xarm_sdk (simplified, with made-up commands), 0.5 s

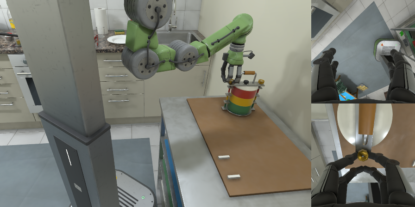R 471 -399 188, 0 0 -100, -76 -65 0, 19, tips 18 -17 146, 18 17 146, -18 5 142, -18 -5 142. L 325 477 195, 0 0 -100, 0 -100 0, 126, tips 18 74 147, 18 -74 147, -18 -74 147, -18 74 147. Base. Camera -460 -579 629, 70 44 -56, 55 -83 3
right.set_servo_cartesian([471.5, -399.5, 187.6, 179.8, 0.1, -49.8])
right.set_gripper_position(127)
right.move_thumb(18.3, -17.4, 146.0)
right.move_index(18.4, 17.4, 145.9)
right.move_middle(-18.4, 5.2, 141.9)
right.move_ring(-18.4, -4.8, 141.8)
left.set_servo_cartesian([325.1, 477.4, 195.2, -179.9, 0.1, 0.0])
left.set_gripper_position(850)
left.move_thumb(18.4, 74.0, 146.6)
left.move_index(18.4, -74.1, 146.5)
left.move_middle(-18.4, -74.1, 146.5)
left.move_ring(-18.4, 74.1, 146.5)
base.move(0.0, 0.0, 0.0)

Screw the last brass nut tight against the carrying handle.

right.set_servo_cartesian([474.7, -396.8, 189.3, 180.0, 0.3, -68.7])
right.set_gripper_position(26)
right.move_thumb(18.3, 9.7, 132.8)
right.move_index(17.4, -18.9, 126.0)
right.move_middle(-18.4, -17.7, 128.3)
right.move_ring(-18.4, 18.0, 128.2)
left.set_servo_cartesian([325.0, 477.4, 195.3, -179.9, 0.0, 0.0])
base.move(0.1, 0.1, 0.0)
